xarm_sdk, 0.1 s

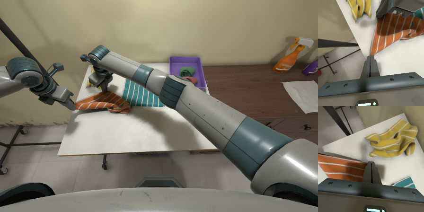R 641 307 846, 17 28 -95, 86 -50 0, 2. L 485 409 898, 17 3 -99, -26 -96 -8, 2. Base. Head 0 56. Camera 126 4 1446, 56 0 -83, 0 -100 0
right.set_servo_cartesian([641.2, 307.5, 846.4, 179.8, -19.0, 59.8])
right.set_gripper_position(12)
left.set_servo_cartesian([485.3, 409.0, 897.8, -175.5, -8.8, -16.0])
left.set_gripper_position(11)
base.move(0.0, 0.0, 0.0)
head.move(0.0, 56.0)

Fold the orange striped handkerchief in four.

right.set_servo_cartesian([641.5, 305.6, 847.9, 180.1, -19.4, 59.7])
right.set_gripper_position(1)
left.set_servo_cartesian([485.1, 407.2, 899.5, -176.3, -10.0, -16.8])
left.set_gripper_position(0)
base.move(0.0, -0.2, 0.0)
head.move(0.2, 55.8)
